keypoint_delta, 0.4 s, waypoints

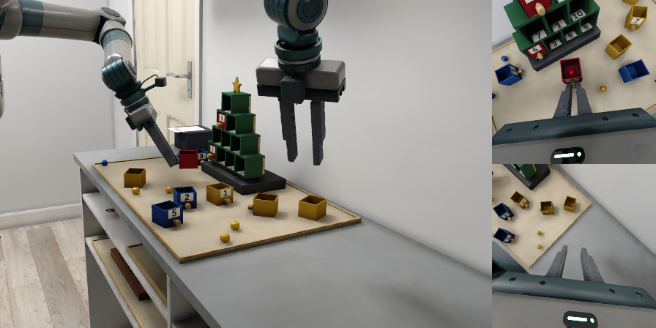R 108 188 763, 16 93 34, 91 0 -42, 34. L -188 321 1189, 50 87 7, 14 0 -99, 11. Base. Camera 395, 1 26 96, 100 -3 0

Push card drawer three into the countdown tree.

R500500500 L559502487491499560480499532 B500500500
